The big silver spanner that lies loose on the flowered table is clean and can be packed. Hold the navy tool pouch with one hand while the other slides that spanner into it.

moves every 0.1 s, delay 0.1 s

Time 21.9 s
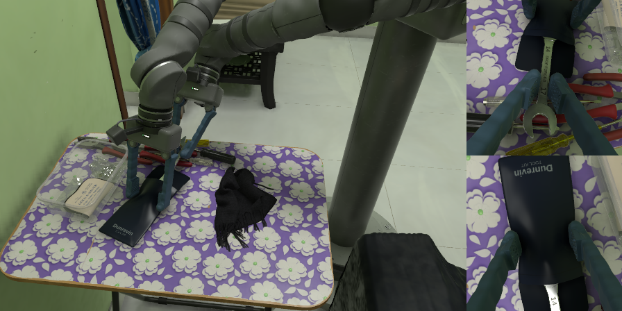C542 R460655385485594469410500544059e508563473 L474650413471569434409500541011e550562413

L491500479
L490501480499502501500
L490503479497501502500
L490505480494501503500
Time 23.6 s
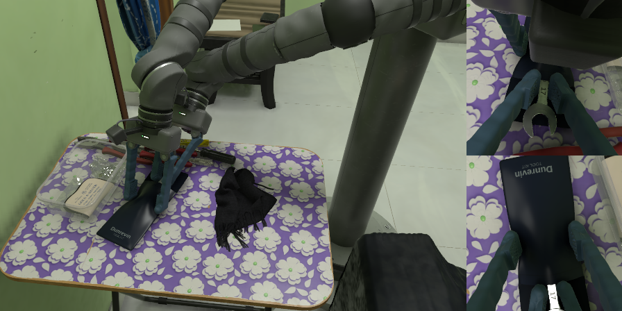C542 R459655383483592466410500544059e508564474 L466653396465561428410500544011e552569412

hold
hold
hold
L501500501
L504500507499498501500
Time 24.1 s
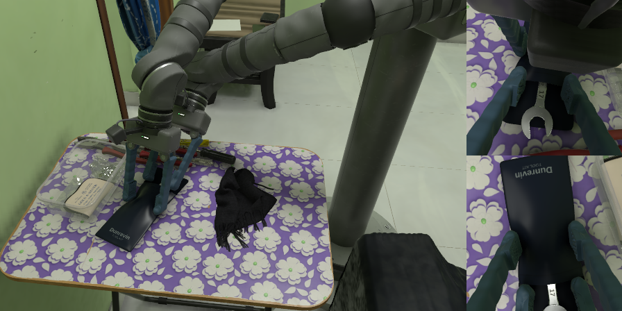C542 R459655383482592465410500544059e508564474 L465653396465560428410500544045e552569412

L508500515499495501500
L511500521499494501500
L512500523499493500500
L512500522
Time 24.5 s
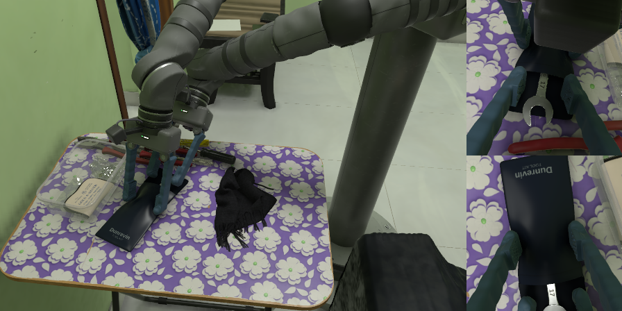C542 R459655383482592465410500544059e508564474 L467653399467559426408500540045e551569415

L510500521501497499500
L507501514
L503500507
hold
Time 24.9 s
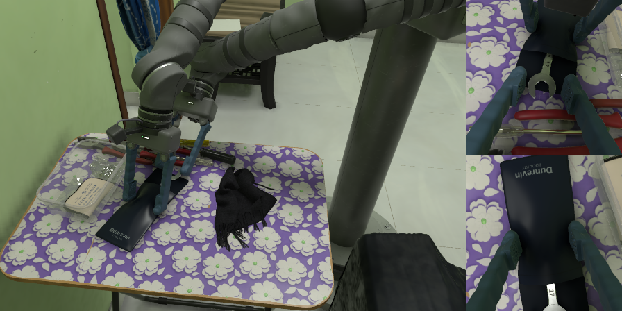C542 R459655383482592465410500544059e508564474 L471653406471560425407500536045e550569419

hold
L500500500500500500482
hold
hold
hold
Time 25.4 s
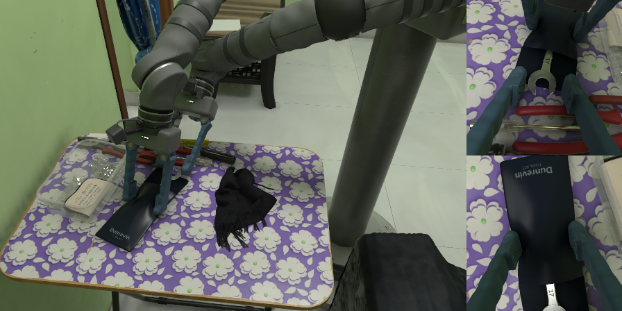C542 R459655383482592465410500544059e508564474 L471653407471560425407500536045e550569419

hold
hold
R500501500500500500494
L499501497500502500500
L497501493500503500500
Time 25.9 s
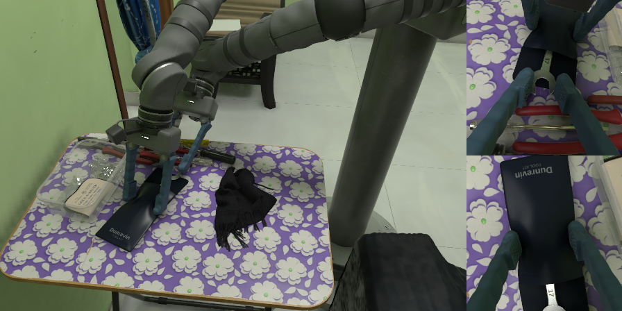C542 R459655383482592465410500544059e508564474 L471653407471560425407500536027e550569419

L495500489499504501500
L493500487498505501500
R501501503 L493500486496505502500
R502501506 L493500486496505502490
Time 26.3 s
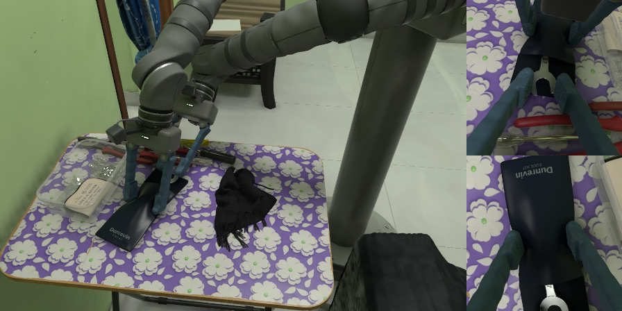C542 R459655383482592464410500544054e508564474 L469653404467559426409500541027e551568417

R504501509e486492514 L496500492497504501500
R505501511 L499500498
hold
hold
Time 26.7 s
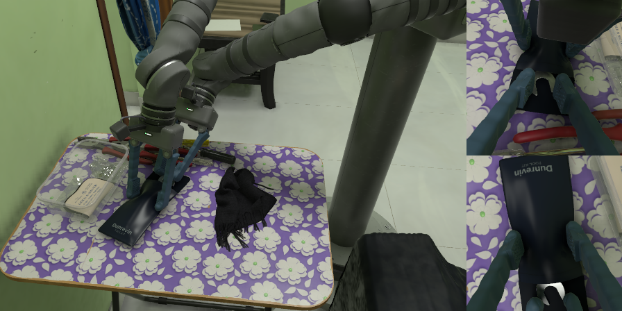C542 R460655385482592464410500544054e504561477 L468653401463556426410500545018e551568415

L498501497
L497501494499500501500
L496501491
L496501490
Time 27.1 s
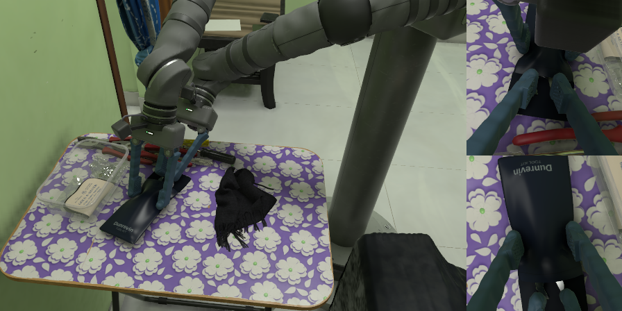C542 R461655386482592464410500544054e503560479 L468653400463555425410500545017e551569415

hold
L498501496499500500500
hold
hold
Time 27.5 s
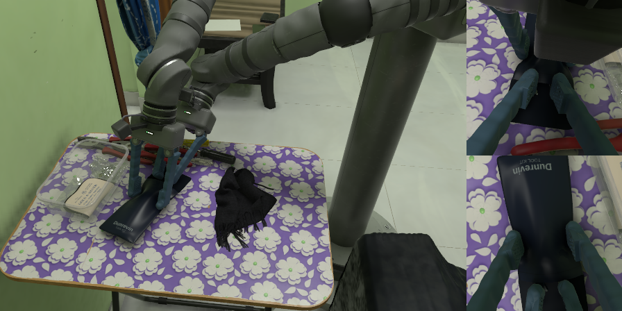C542 R461655386482592464410500544054e503560479 L467653398463555425410500545017e552569414

hold
hold
hold
L500501499500500500515
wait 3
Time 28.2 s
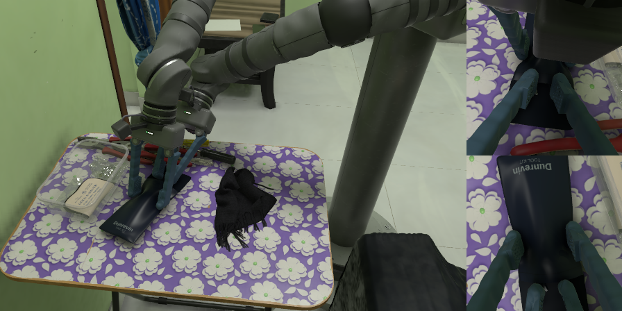C542 R461655386482592464410500544054e503560479 L467653398463554425411500545019e552569415

hold
hold
L501500502
L505497508
R500501501500500500536 L511490514500503500500
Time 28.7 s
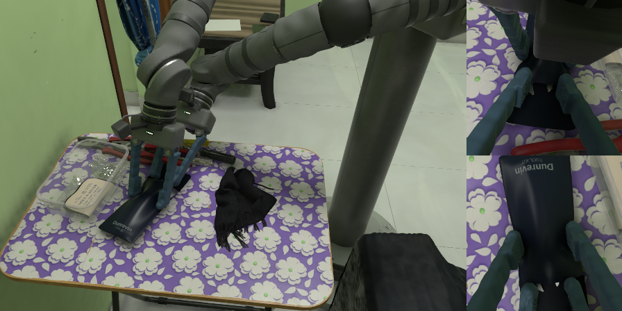C542 R461655386482592464410500544054e503560479 L467653398463554425410501544032e552569415

L520480519500508501500
L531472518500512500525
L542467513500514500500
R500492499 L550465508500514500540e509437466
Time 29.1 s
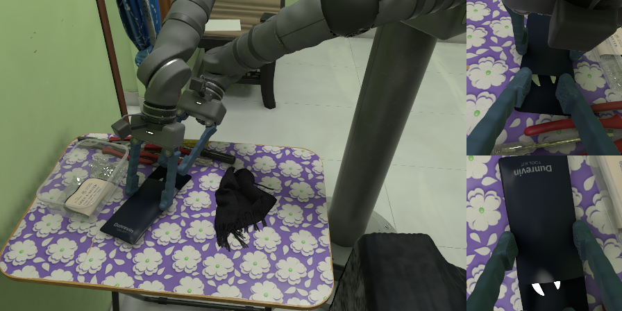C542 R461655386482592464410500544083e503560479 L473648404457554428414500551032e551560409

R500472499 L557464502500514500540e511430474
R500453500 L562464498500513499540e512424487
R499442502 L565464496500513499540e514420500
R498440508500500499534 L557470495500511499540e512430511
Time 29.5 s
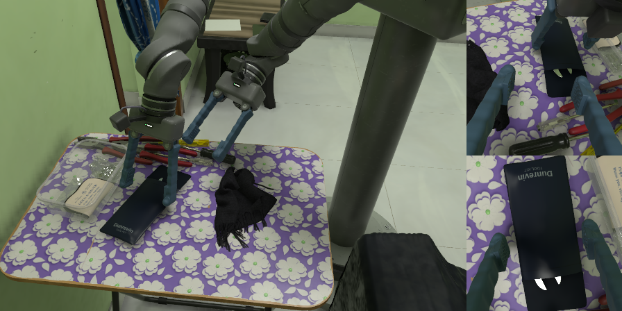C542 R461648386482592464410500544090e501555480 L490636406445554436424499565072e555538399

R494441519 L538481496500506499540e508454512
R493450523 L518491497500502499540
R494468518 L505497499500500499540
L501499499500499499540
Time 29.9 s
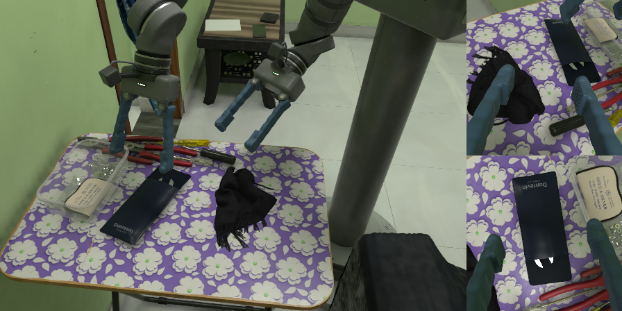C542 R459628390482592464411500545113e497539488 L505628404438554443431499573072e558521402

L500500500500499499537
L500500500
hold
hold
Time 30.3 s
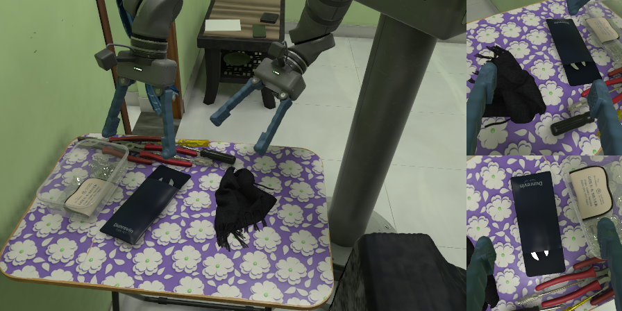C542 R459625393483592464410500544124e496536490 L505628404439555442431500572112e558520402

hold
hold
hold
hold
